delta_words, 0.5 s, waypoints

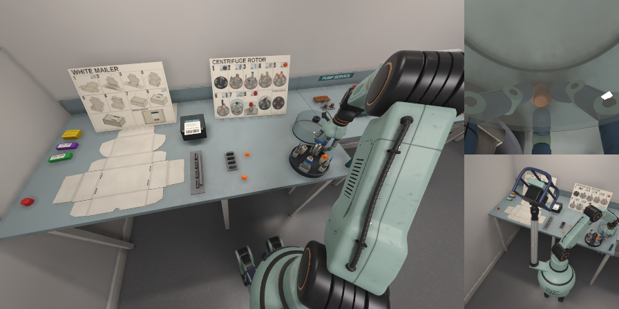R 441 577 488, 0 100 0, 95 0 -32, 20, tips 0 -18 146, 16 9 147, -16 9 147. Base. Head -17 53. Camera 1477, 0 80 60, 100 0 0

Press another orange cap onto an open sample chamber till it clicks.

R right 0 close 20t500506500i495498499m505497500
